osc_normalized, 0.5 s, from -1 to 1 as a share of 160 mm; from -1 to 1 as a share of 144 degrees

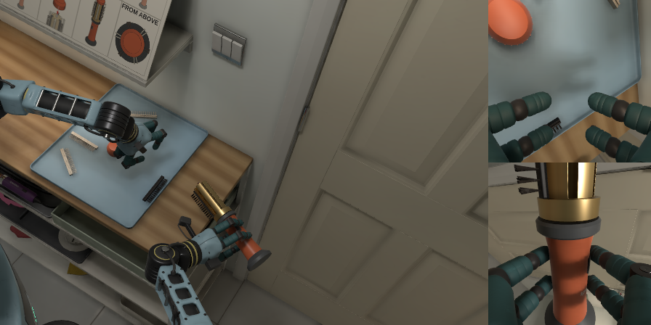R 597 -51 91, 94 3 -33, 33 -2 94, 34, tips 18 -25 130, 19 25 130, -19 24 130, -19 -24 131. L 521 287 72, 41 11 -90, 90 10 42, 30, tips 19 23 109, 19 -23 109, -19 -23 109, -19 23 109. Base. Camera 178 -460 1213, 40 42 -81, 84 -53 13

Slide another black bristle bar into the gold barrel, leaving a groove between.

[0.000, 0.002, 0.000, 0.000, 0.000, 0.000, 0.66, 0.000, 0.000, 0.000, 0.000, 0.000, 0.000, 0.000, 0.000, 0.000, 0.000, 0.000, 0.000, -0.217, 0.749, -0.195, -0.033, 0.106, 0.019, 0.46, 0.000, 0.000, 0.000, 0.000, 0.000, 0.000, 0.000, 0.000, 0.000, 0.000, 0.000, 0.000, 0.000, 0.000, 0.000]
